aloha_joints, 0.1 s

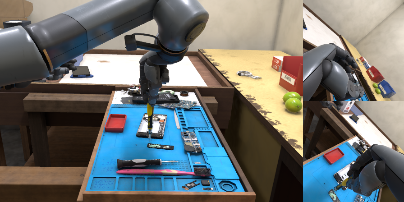R joints 63 33 -18 53 82 -93 -63, 700 -194 130, 1 8 -100, 13 99 8, 4, tips 16 35 123, 24 56 125, 6 54 125, -14 43 56. L joints 121 15 -127 114 -145 100 60, 549 23 159, 89 -45 -2, -45 -89 -5, 43, tips 17 -17 124, 26 -76 125, 6 -76 125, -13 -40 67. Torso joints 496. Camera 451 -746 353, 39 85 -36, 91 -40 3
[2.118, 0.255, -2.215, 1.990, -2.533, 1.750, 1.044, 0.45, 0.017, -0.017, 0.124, 0.026, -0.076, 0.125, 0.006, -0.076, 0.125, -0.013, -0.040, 0.067, 1.104, 0.568, -0.307, 0.922, 1.426, -1.627, -1.093, 0.04, 0.016, 0.035, 0.123, 0.024, 0.056, 0.125, 0.006, 0.054, 0.125, -0.014, 0.043, 0.056, 0.496]

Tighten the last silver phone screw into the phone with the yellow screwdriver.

[2.118, 0.255, -2.215, 1.990, -2.533, 1.750, 1.044, 0.45, 0.017, -0.017, 0.124, 0.026, -0.076, 0.125, 0.006, -0.076, 0.125, -0.013, -0.040, 0.066, 1.103, 0.566, -0.308, 0.921, 1.424, -1.624, -1.095, 0.00, 0.018, 0.046, 0.120, 0.024, 0.050, 0.122, 0.006, 0.049, 0.122, -0.014, 0.043, 0.056, 0.496]
